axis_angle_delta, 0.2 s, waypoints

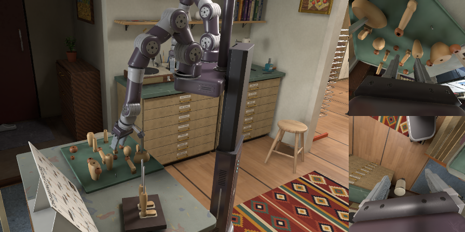R 306 -277 359, 0 0 -100, 0 100 0, 94. L 311 401 136, 40 -8 -91, 20 98 0, 40. Base. Camera -376 1427 799, 34 -86 -39, -92 -38 4

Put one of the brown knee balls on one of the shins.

right position: 0.0 0.0 0.0; rotation: 0.93 -0.37 0.08 0.1
left position: 3.6 -3.6 -2.7; rotation: 0.02 0.16 -0.99 9.3
base: 0.0 0.0 0.0
